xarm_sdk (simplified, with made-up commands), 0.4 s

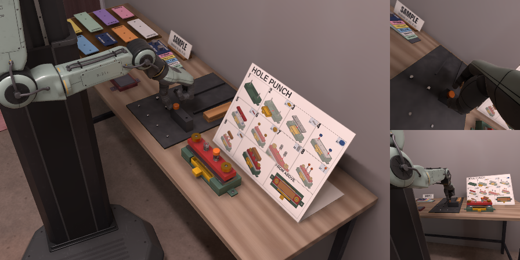R 5 394 70, -1 -1 -100, -18 98 0, 17, tips 19 31 149, 20 82 150, 8 52 90, -13 48 79. Base. Camera 1073 6 921, -70 30 -65, 39 92 0
arm.set_servo_cartesian([4.7, 394.3, 69.6, -179.7, -0.5, -169.5])
arm.set_gripper_position(122)
arm.move_thumb(19.3, 31.3, 148.7)
arm.move_index(20.2, 81.6, 150.5)
arm.move_middle(8.3, 52.3, 89.6)
arm.move_ring(-13.3, 48.4, 79.3)
base.move(0.0, 0.0, 0.0)

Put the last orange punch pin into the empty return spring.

arm.set_servo_cartesian([4.1, 393.8, 62.1, -179.9, -0.5, -169.5])
arm.move_thumb(19.3, 31.4, 148.7)
arm.move_index(20.1, 81.3, 150.4)
arm.move_middle(8.3, 52.4, 89.4)
arm.move_ring(-13.3, 48.2, 79.3)
base.move(0.2, 0.0, 0.0)
